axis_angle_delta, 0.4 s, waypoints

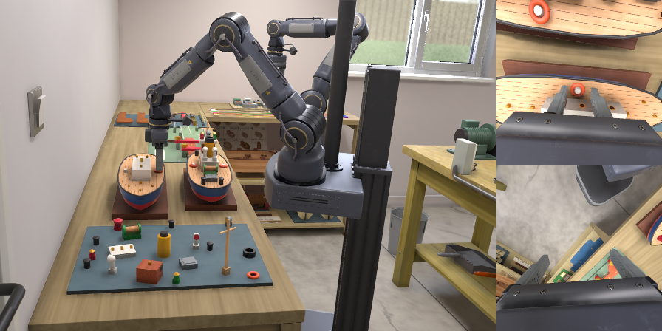R 228 -421 325, 0 1 -100, 43 90 1, 110. L 509 152 112, 0 0 -100, -35 94 0, 41. Base. Camera 4 1571 563, 15 -95 -28, -98 -17 6

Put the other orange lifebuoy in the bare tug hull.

right position: 0.0 0.0 0.0; rotation: -0.80 -0.59 0.10 0.1
left position: -11.7 10.5 1.9; rotation: -0.11 0.02 0.99 2.4; gripper: 4.5
base: 0.0 0.0 0.0
